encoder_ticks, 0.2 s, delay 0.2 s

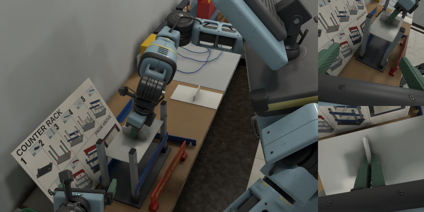R joints 116 12 -101 98 -102 83 102, 492 -13 190, 29 -8 -95, -26 -97 0, 4. L joints 63 32 -6 76 -80 101 -64, 551 266 264, 5 -91 -40, -100 -5 -1, 110. Torso joints 467. Base. Camera 294 826 986, 10 -78 -62, -99 -13 -1
3363,2190,901,3161,888,2996,3206,4,2761,2414,1979,2911,1137,3197,1324,110,467,0,0,2048

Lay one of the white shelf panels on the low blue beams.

3311,2179,851,3148,829,2944,3229,0,2761,2414,1979,2911,1137,3197,1324,110,467,0,0,2048
